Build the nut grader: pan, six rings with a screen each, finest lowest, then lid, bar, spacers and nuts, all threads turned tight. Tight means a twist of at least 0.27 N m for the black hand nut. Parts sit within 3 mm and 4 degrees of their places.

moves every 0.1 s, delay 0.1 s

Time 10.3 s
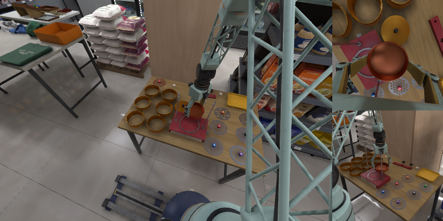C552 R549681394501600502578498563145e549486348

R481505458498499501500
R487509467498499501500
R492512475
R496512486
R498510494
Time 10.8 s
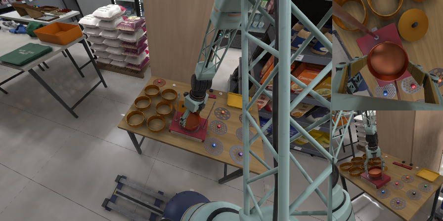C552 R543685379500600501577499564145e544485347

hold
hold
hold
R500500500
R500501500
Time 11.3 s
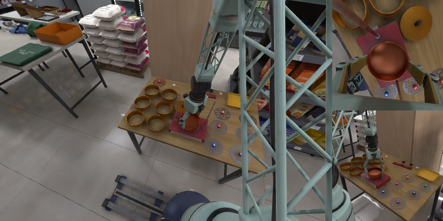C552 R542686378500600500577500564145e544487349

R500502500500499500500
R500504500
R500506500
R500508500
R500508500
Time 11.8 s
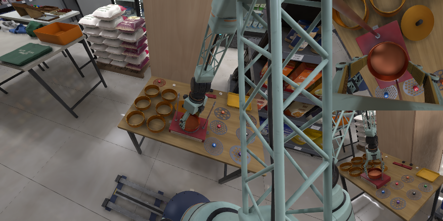C552 R542689378500600500577500564145e544489351

R500507500
R500504500
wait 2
R500502500500500500513
R500501500
hold
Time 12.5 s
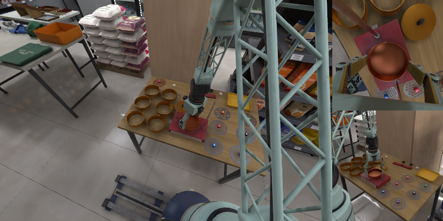C552 R542691378500600500577500564145e544491352

hold
hold
hold
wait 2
R500494500
R499487499500500500504
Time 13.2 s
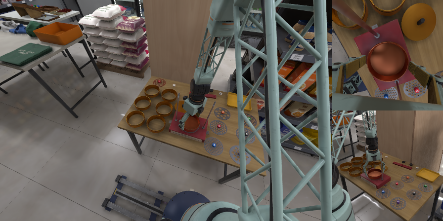C552 R542690378500600500577500564159e544490352

R493477495500501500500
R484471489
R470472481500502500500
R458478475
R449488473499502500500
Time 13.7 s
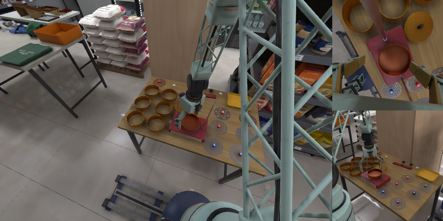C552 R531678371500600501578499562163e535479340

R447495473499502500500
R445503477499503501500
R444509481499503501500
R443515491498503501500
R444518501499503501500
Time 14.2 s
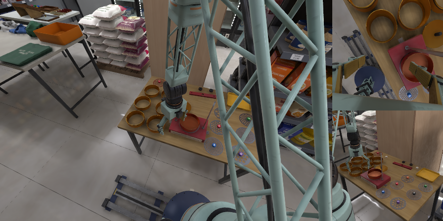C552 R503679361502600501581498558163e511480335

R449520517499503502500
R455521529499503502500
R464522538
R472521539500502502500
R482520534501502503500
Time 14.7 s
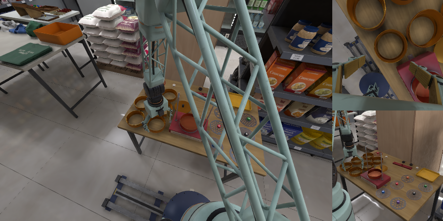C552 R484688373502600499584499555163e498490340

R488519526
R494515517502501502500
R497511509
R499506503
R500503501
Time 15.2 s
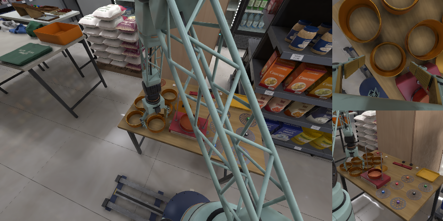C552 R479696383500600499585500553163e495500347

hold
hold
R500504501
R500508501
R500512501
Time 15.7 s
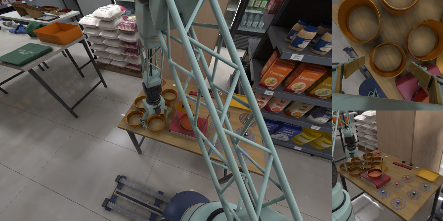C552 R479697383500600500585500553163e495500348

R500512500
R500510500
R500508500
R500504500
hold
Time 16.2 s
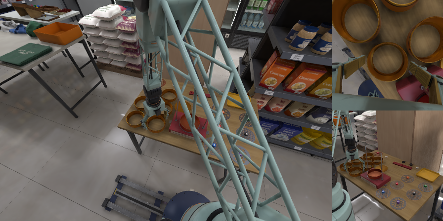C552 R479702383500600500585500553163e494505351

hold
R500500500500500500481
hold
hold
hold
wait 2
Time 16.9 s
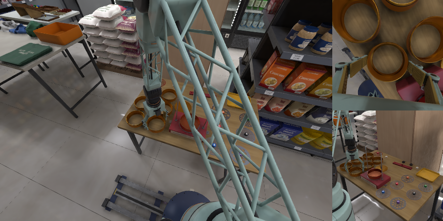C552 R479702383500600500585500553147e494505351

hold
hold
R500495500
R500489499
R502477496
R504469491500499500500
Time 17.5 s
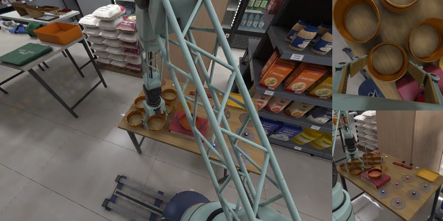C552 R479699383500600500585500553147e494503350

R509462481
R515461471499498500500
R523465466499498499500
R531470465498498499500
R539477470498497499500
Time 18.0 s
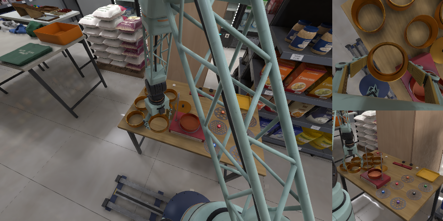C552 R486681371499600502583499555147e501486337

R546481476498497499500
R551486484498497499500
R554488491
R556492500498498498500
R556494507498497498500
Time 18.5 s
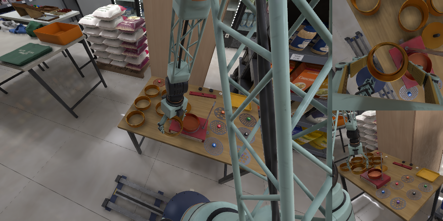C552 R514672362498600501580501560147e523473331

R553498516499497498500
R550501524500498498500
R543504529500499498500
R536508530500499498500
R527511526501498498500
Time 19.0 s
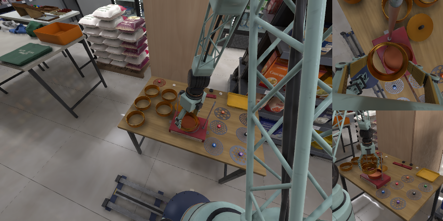C552 R537672372498600499578502563147e541476337

R519513521
R510512513
R504510507
hold
R500502501
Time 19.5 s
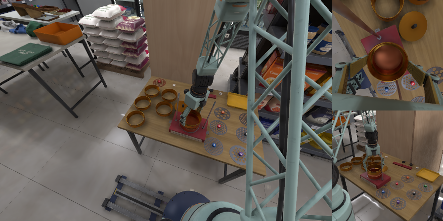C552 R542677378500600500577500564147e544480342

hold
hold
R500503500
R500504500
R500507501
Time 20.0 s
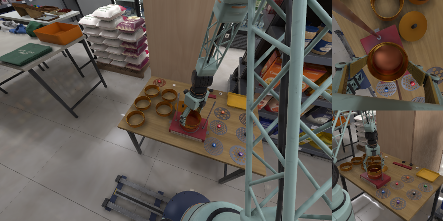C552 R542679378500600500577500564147e544481343

R500507501
R500508501
R500508500
hold
hold
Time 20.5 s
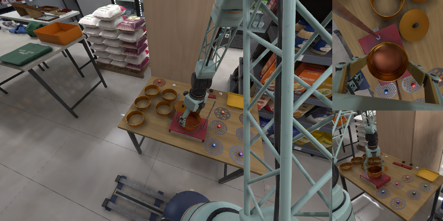C552 R542682379500600500577500564147e544484346

hold
R500500500
hold
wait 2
R500500500500500500514
hold
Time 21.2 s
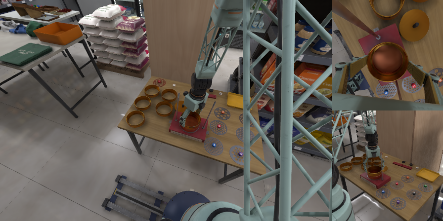C552 R542682379500600500577500564147e544484346

hold
hold
hold
hold
R501495500
R501488501
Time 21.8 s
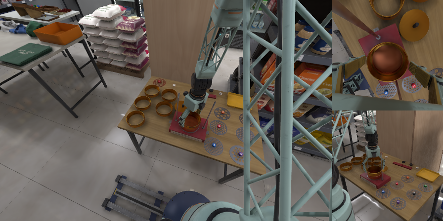C552 R542682379500600500577500564161e544484346

R502478507
R504472517500500500460
R513470529499500500460
R524474536499500500460
R539484533500500500460
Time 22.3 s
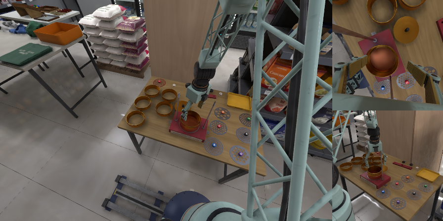C552 R547668389500600500577500564135e549477339

R549495522500500500460
R556504510501500500460
R558509502501500499460
R557511495501500499460
R556513491501500498463
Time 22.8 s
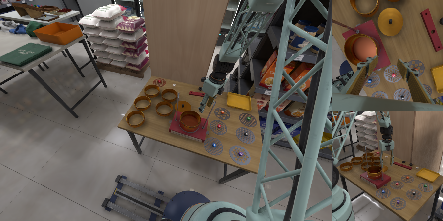C552 R574669394498600500577502564063e568480341

R556515487
R555515483
R554515481
R553515478
R552516476
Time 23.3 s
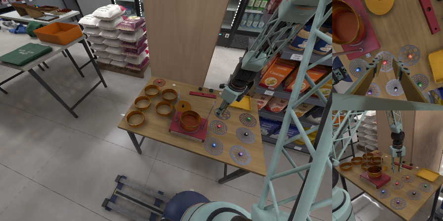C552 R602677385499600501577501564041e588484340

R552517475
R551516474
R550516474
R549517473
R548518472
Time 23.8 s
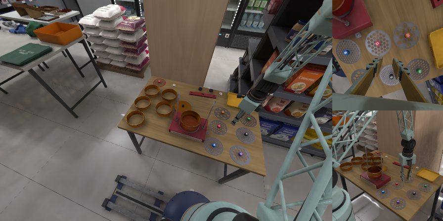C552 R628685372499600501577501564040e610490336

R544518473
R539518475
R532517480
R524515485
R514513491
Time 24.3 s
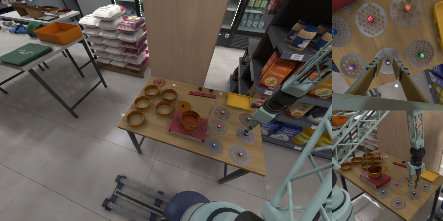C552 R645693362499600501577500564041e624495333

R507510495
hold
R501501499
R500500500
hold
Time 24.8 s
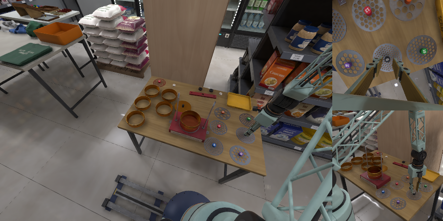C552 R648696360500600500577500564040e628498333

R499501500
R500505500
R500509500
R500514500
R499516500
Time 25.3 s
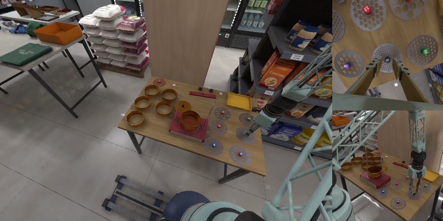C552 R648700360500600500577500564041e629501335

R500514501
R500509500
R500504499
hold
hold
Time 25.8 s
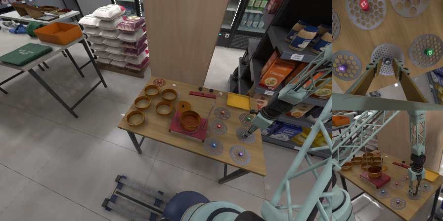C552 R648704360500600500577500564040e631505337

R500500501500500500482
hold
hold
hold
hold
hold
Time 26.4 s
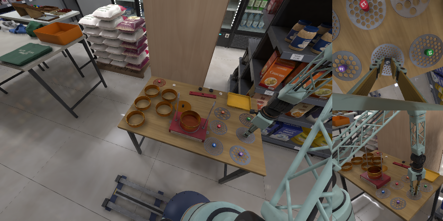C552 R648704360500600500577500564024e631505337

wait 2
R499495500
R496488501
R486480506
R474476511
R463472517
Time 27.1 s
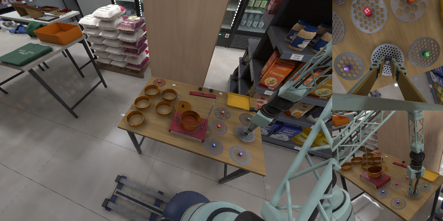C552 R644699361500600500577500564024e627501336

R456471519
R452473522
R451475522
R450476523
R450477523
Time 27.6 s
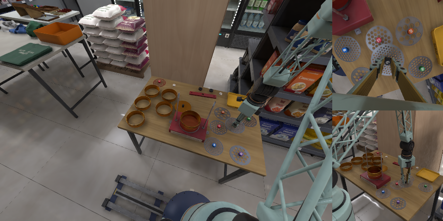C552 R621685372502600500577499564024e606489338

R449479524
R449481525
R448482525
R448483524
R447484522
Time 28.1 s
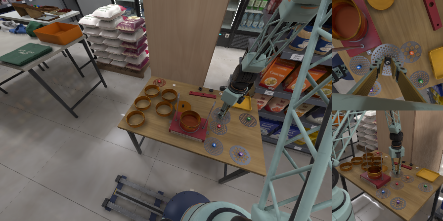C552 R593674386502600500577499564024e579481340

R445485519
R443487514
R442489508
R443491497
R444494487
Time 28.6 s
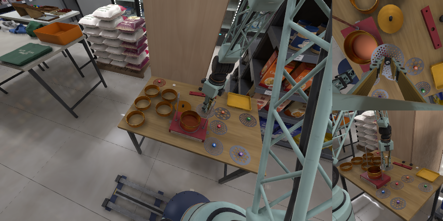C552 R567668392502600500577499564024e562478339

R450498478
R457502474
R468506475
R477509479
R488511486
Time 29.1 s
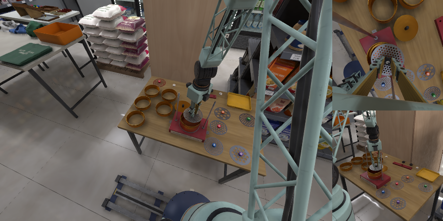C552 R545668381502600501577498564024e546474336

R495509492
R499505498
hold
R500500500499500501500
hold
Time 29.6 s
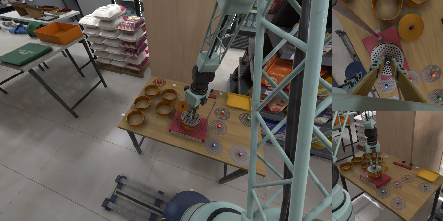C552 R542671378500600500577500564024e544476338

hold
R500503500
R500507501
R500512501
R500514500
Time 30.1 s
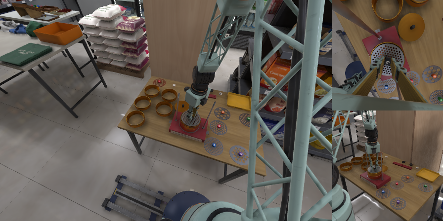C552 R542673378500600500577500564024e545477339

R500515499
R500515500
R500513500
R500509500
R500504500
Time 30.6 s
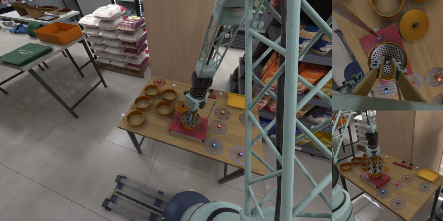C552 R542681378500600500577500564024e544483345

hold
hold
R500500500
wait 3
R500500500500500500514
hold
hold
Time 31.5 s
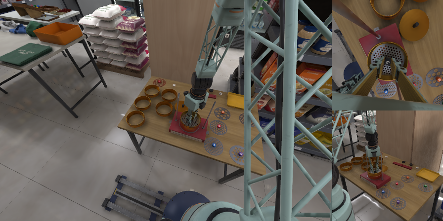C552 R542681378500600500577500564026e544483345

hold
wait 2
R500495500
R500488500
R500476501
R499468506500500500540
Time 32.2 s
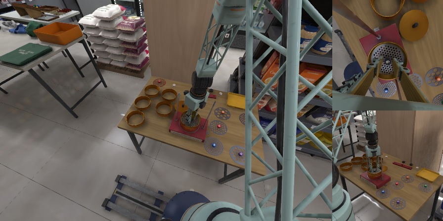C552 R542678378500600500577500564039e544479341

R498467521500500500540
R496473538500500500540
R493485550499500500540
R489494554499500500540
R482505553500500500540
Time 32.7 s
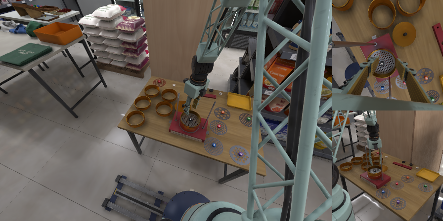C552 R540664394500600500577500564079e543477339

R475512549501500500540
R467518541502500500540
R461523533502500500540
R456528525502500500540
R453530518502500501528
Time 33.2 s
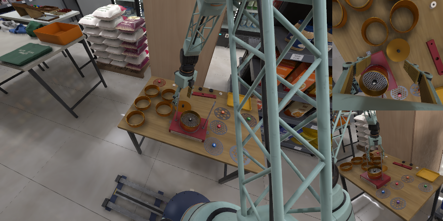C552 R525672416501600498577501564142e532492352

R452531511
R453530507503500501500
R456530503
R462529501
R471527500
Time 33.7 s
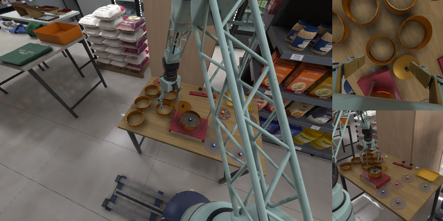C552 R504685421501600499577500564163e519503358

R480523499
R488517499
R495512499
R499506500
R500502500
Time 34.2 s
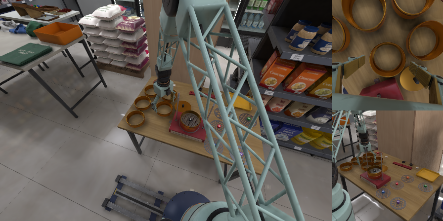C552 R495696421501600500577500564163e512511361

hold
hold
R500504500
R501508500
R501512500
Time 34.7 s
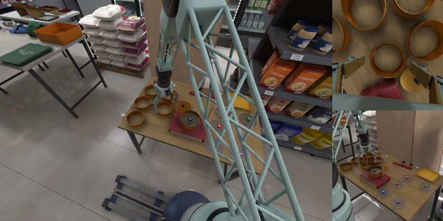C552 R495698421500600500577500564163e512512362

R501512500
R500511499
R500508500
hold
hold
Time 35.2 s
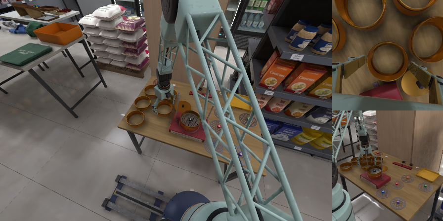C552 R495702421500600500577500564163e511515364

R500500499500500500481
hold
hold
hold
hold
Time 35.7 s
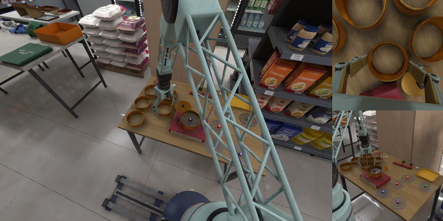C552 R495702420500600500577500564147e511515364

hold
R500495501500500500496
R500487501
R503473501
R508462501
R518455502
